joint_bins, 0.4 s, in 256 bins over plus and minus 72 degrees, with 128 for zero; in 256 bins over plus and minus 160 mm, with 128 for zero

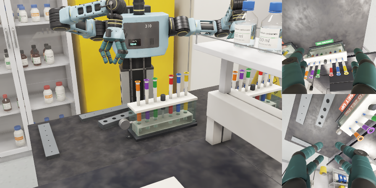R joints 115 44 -92 102 95 -100 6, 493 -192 317, 23 -14 -96, 63 78 4, 27, tips 18 -22 131, 19 22 131, -19 22 131, -19 -21 131. L joints 126 107 -94 121 93 -107 -75, 340 461 293, 26 0 -97, 0 100 0, 112, tips 19 66 131, 19 -66 131, -19 -66 131, -19 66 131. Torso joints 687. Base. Camera 1608 -273 615, -91 16 -38, 18 98 -3

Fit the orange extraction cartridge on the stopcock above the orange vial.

128 128 128 128 128 128 128 64 128 128 128 128 128 128 128 128 128 128 128 128 128 128 128 128 128 128 128 255 128 128 128 128 128 128 128 128 128 128 128 128 128 128 128 128
